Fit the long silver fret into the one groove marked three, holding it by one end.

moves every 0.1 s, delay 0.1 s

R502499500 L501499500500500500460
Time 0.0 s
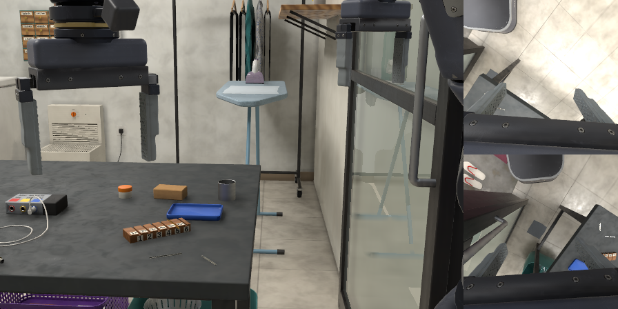C513 R556522465500600500413500450110e630454439 L462536384500600500413500450110e528454349

L502501505500497501460
L502505514501493503460
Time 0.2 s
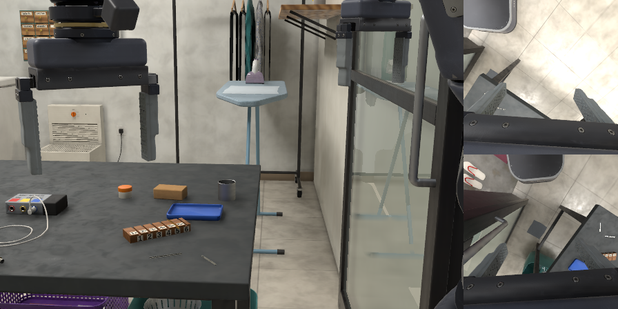C513 R557522465500600500413500450110e630454439 L462537385500600500414500449110e528454349

R501500499 L502510528502486506500
L502515542503480508460
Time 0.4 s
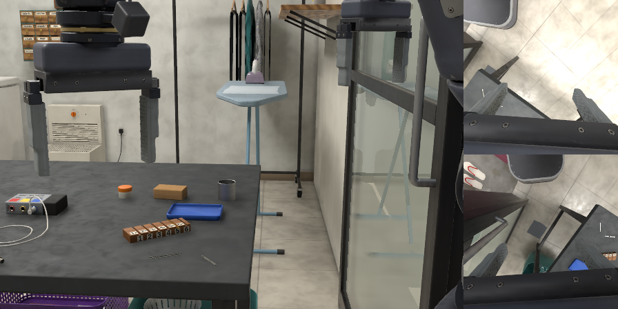C513 R557522465500600500413500450110e630454439 L462539390496600501419497442092e528454350

L502520552504475510460
L502522555505473511460
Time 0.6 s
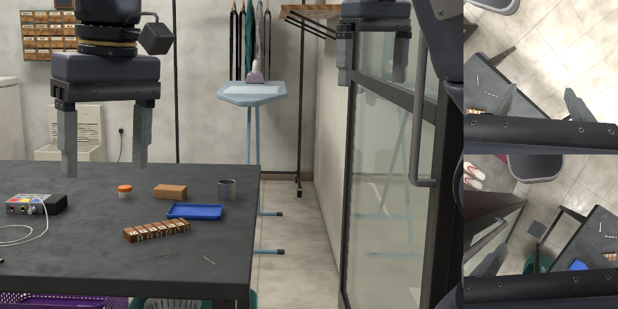C513 R556522465500600500413500450110e630454439 L463543401489599502431494428063e525455353

L503524554505472512460
L503525553505472512467
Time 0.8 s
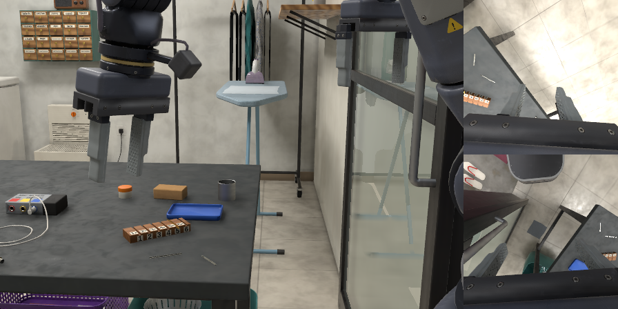C513 R556522465500600500413500450110e630454439 L463548412481598502447491416034e523456359

L502527552505472512500
L502528552505471512500
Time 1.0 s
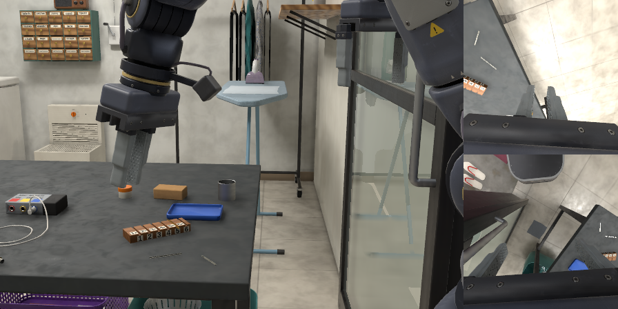C513 R556522465500600500413500450110e630454439 L463554423472596500465490407016e520458368

L502531549505471511500
L502533547505471512500
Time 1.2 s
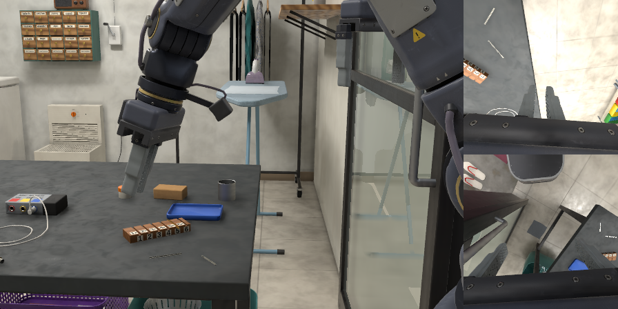C513 R556522465500600500413500450110e630454439 L463559431467594498480491402016e519460373

L502537542504472512500
L502540538504472511500
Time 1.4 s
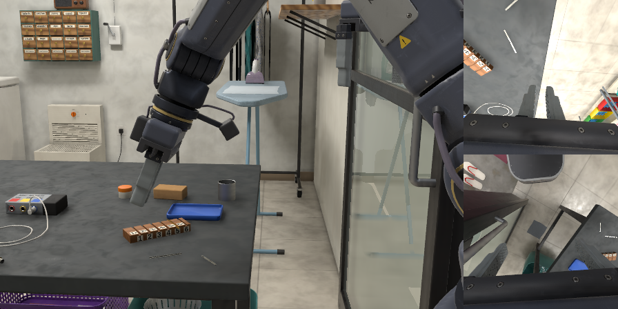C513 R556522465500600500413500450110e630454439 L464568442459591492506494400016e520467393

L501541529504476510500
L501537519503484507500
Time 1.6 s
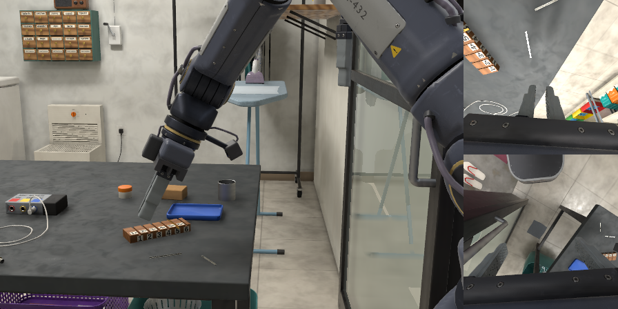C513 R556522465500600500413500450110e630454439 L464577449455588486524497403016e521474405

L501530510502491504500
R501499499 L500523504
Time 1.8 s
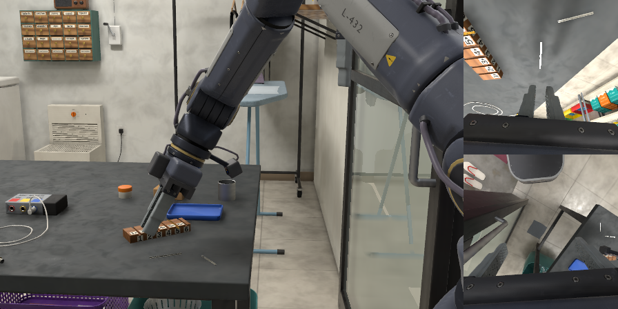C513 R557522465500600500413500450110e630454439 L464584452453587484531499405016e522480411

L500514501
hold
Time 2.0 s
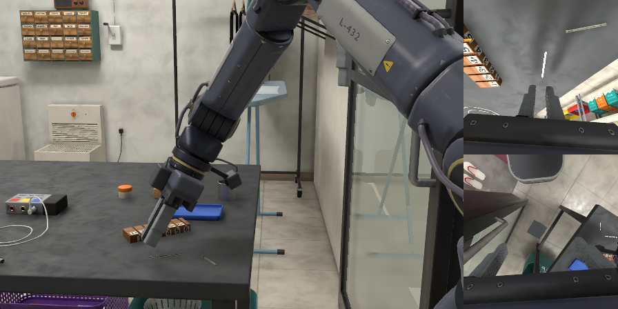C513 R557522465500600500413500450110e630454439 L464587452453587484532500405016e522481413

L501500499
hold
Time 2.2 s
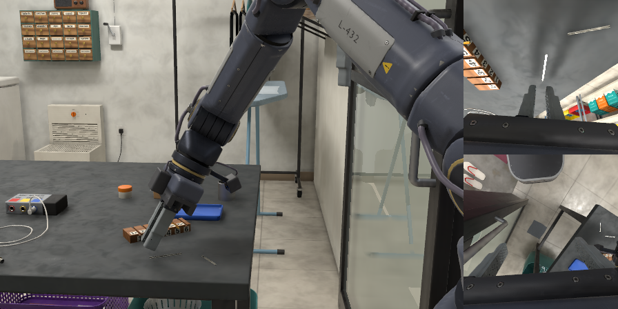C513 R557522465500600500413500450110e630454439 L464587452453587484532500405016e522482413

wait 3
L501498499
hold
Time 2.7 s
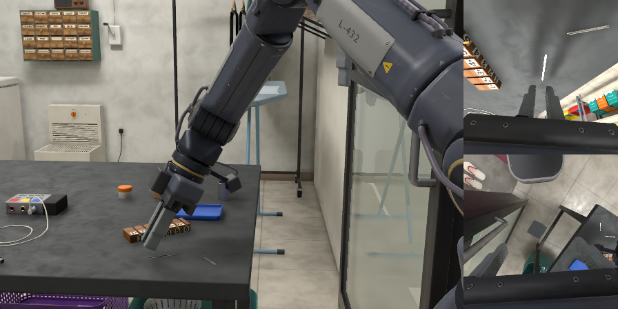C513 R556522465500600500413500450110e630454439 L464587452453587484532500405016e522482413

L502498499
hold
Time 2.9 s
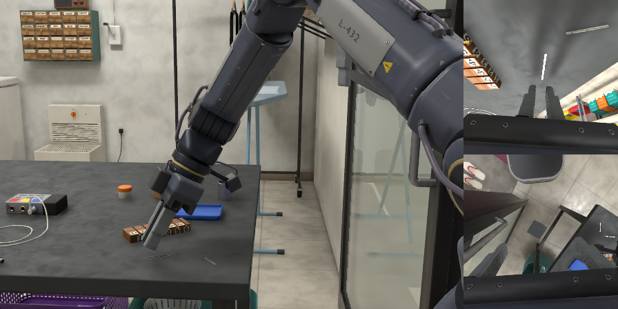C513 R556522465500600500413500450110e630454439 L464587452453587484532500405016e522482413

hold
L500504499
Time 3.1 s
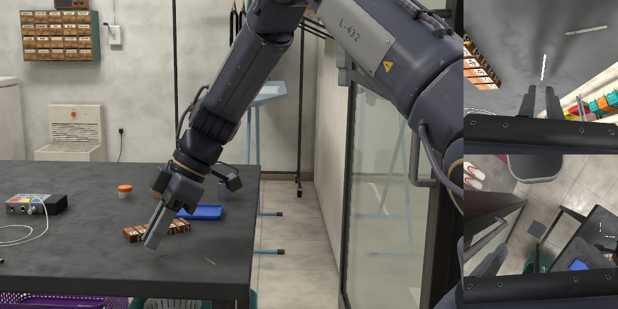C513 R556522465500600500413500450110e630454439 L464587452453587484532500405016e522482413

L499509498
L499510498
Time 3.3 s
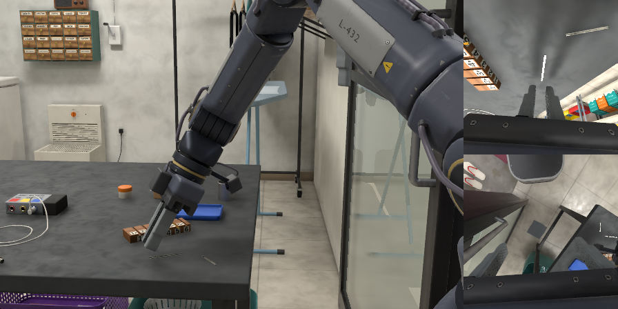C513 R556522465500600500413500450110e630454439 L464589452453587484532500405016e522483414

L500507499
L501504500
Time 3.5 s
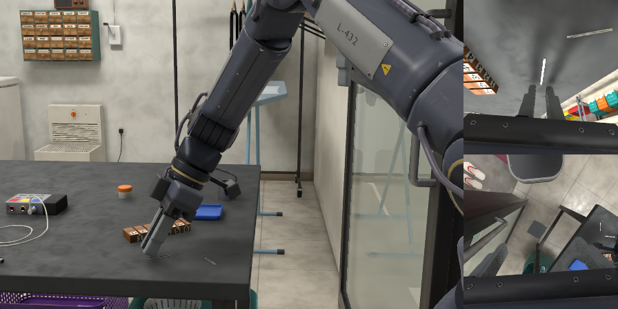C513 R556522465500600500413500450110e630454439 L464591452453587484532500405016e522484415

L501503499
L501502499
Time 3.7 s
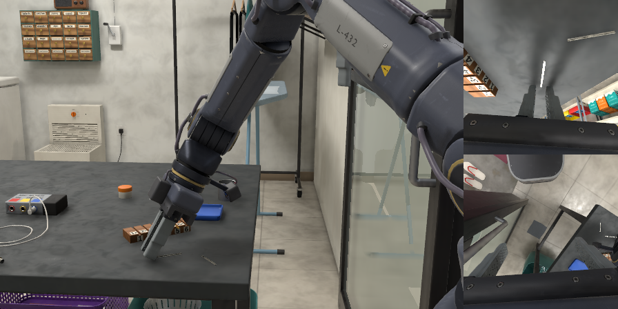C513 R556522465500600500413500450110e630454439 L464592452453587484532500405016e522484415

hold
L501500500
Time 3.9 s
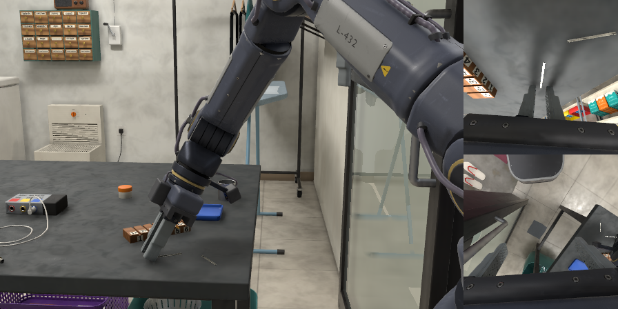C513 R557522465500600500413500450110e630454439 L464592451453587484532500405016e521484415

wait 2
L501499500
L500498500
hold
L500498499500501501500
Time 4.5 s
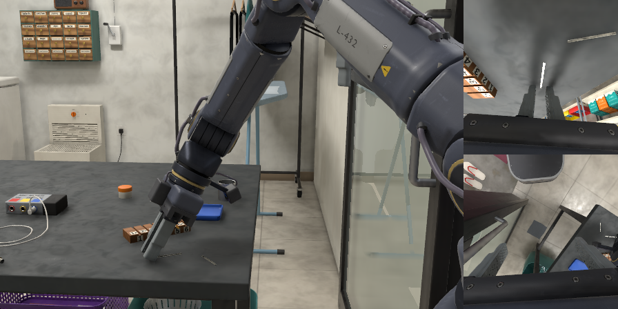C513 R556522465500600500413500450110e630454439 L464592452453587484532500405016e521484415

hold
hold
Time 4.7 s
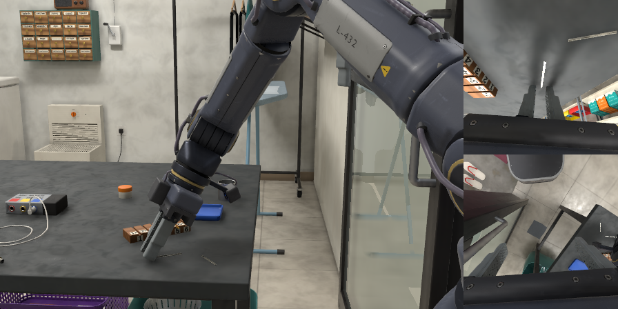C513 R556522465500600500413500450110e630454439 L463592451452586484531500405016e522484415

L502499500501499500500
L502499500501499499500
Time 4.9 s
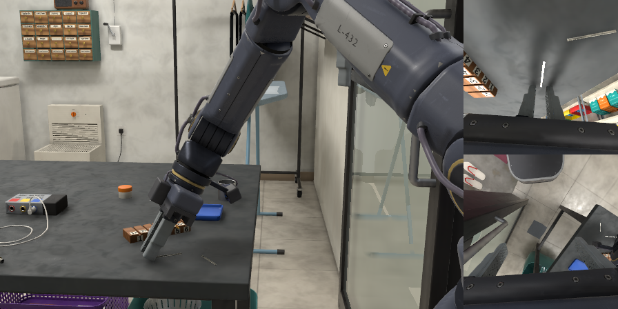C513 R556522465500600500413500450110e630454439 L463592451452586484531500405016e522484415

hold
hold
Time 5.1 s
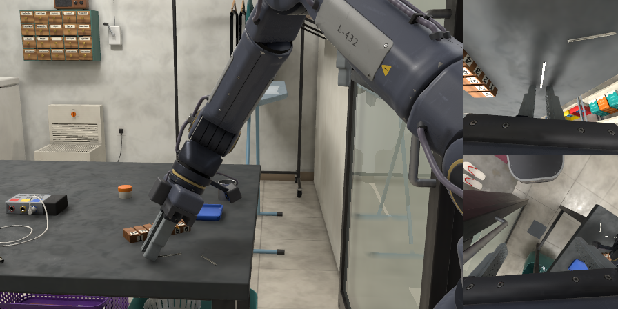C513 R557522465500600500413500450110e630454439 L464592452453587485532501405016e522484415

hold
L500499499
hold
L500499499500500501500
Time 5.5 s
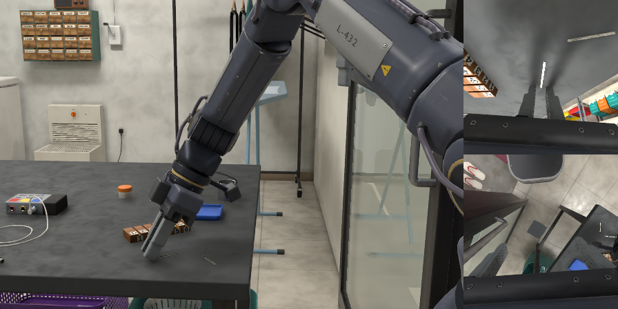C513 R556522465500600500413500450110e630454439 L464592451453587485532500405016e521484415

hold
hold
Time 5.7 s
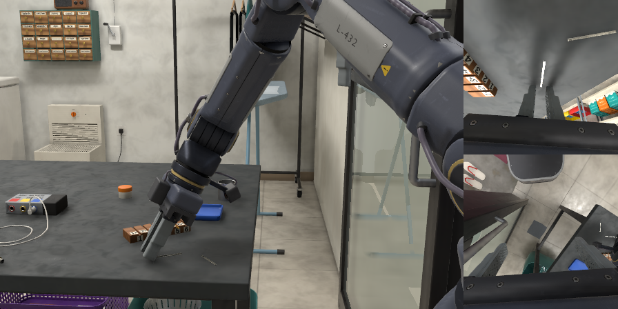C513 R556522465500600500413500450110e630454439 L463592451452587485532501405016e522484415

hold
L501499499500500500484
hold
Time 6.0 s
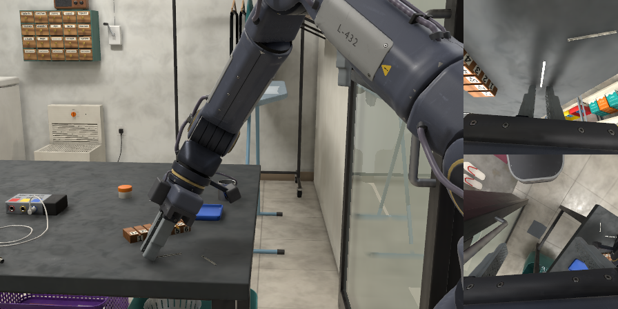C513 R556522465500600500413500450110e630454439 L464592451452587485532501405016e522484415

hold
hold
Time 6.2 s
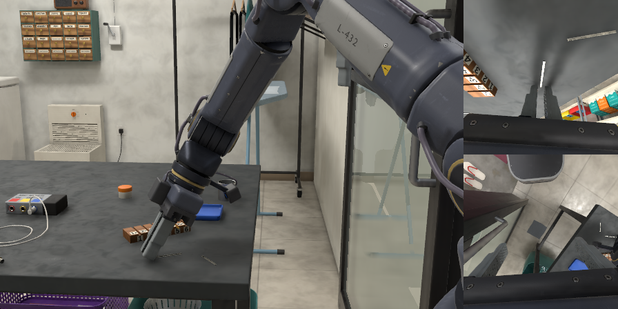C513 R556522465500600500413500450110e630454439 L464592451452587485532501405000e522484415

hold
hold
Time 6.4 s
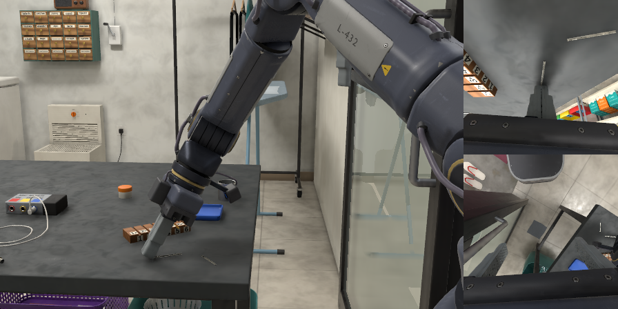C513 R556522465500600500413500450110e630454439 L464592451452587485532501405000e522484415

hold
hold
L501496500
